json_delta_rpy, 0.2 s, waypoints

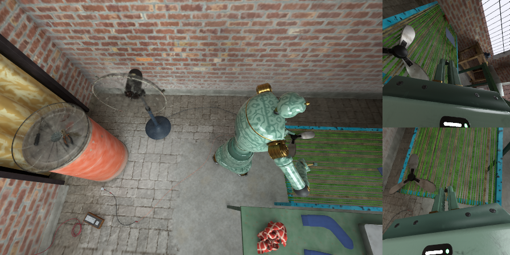R 491 -251 804, 65 17 -74, 27 -96 1, 9. L 507 84 721, 93 -26 -25, -3 -74 67, 9. Base. Camera -484 -535 2359, -3 40 -91, 100 -2 -4

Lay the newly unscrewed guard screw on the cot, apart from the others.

{"right": {"position": {"x": -0.1, "y": -0.3, "z": -0.1}, "grip": 0.00}, "left": {"position": {"x": -0.1, "y": -0.3, "z": 0.1}, "grip": 0.00}, "base": {"forward": 14.9, "left": -0.8, "turn_left": -1.3}}
